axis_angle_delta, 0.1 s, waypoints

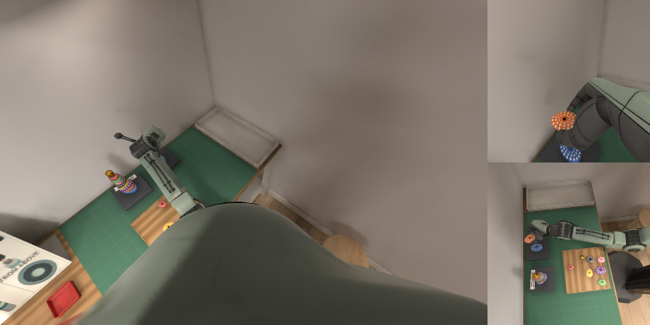R 720 398 213, 29 56 -77, 89 -45 0, 28, tips 20 23 149, 19 87 150, 8 54 76, -13 51 68. Base. Camera 99 -9 900, 53 -7 -84, -13 -99 0

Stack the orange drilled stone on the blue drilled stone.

position: 0.0 -0.1 -3.3; rotation: 0.27 0.60 -0.75 0.1; gripper: 1.4; thumb: 0.2 2.0 -0.3; index: 0.3 -2.0 -0.4; middle: 0.0 -0.1 0.1; ring: 0.0 0.0 0.0
base: 0.1 0.0 0.1
